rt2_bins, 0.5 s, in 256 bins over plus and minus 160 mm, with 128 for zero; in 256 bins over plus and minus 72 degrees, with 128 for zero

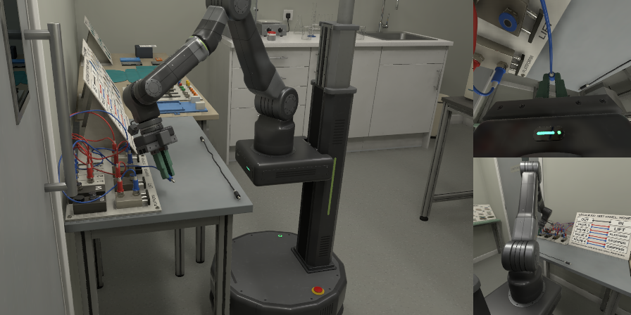R 493 325 65, -27 34 -90, -79 -61 1, 11. Base. Camera 651 1490 590, -27 -89 -38, -96 28 4

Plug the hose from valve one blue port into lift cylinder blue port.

0 137 120 174 83 95 142 254 128 128 128
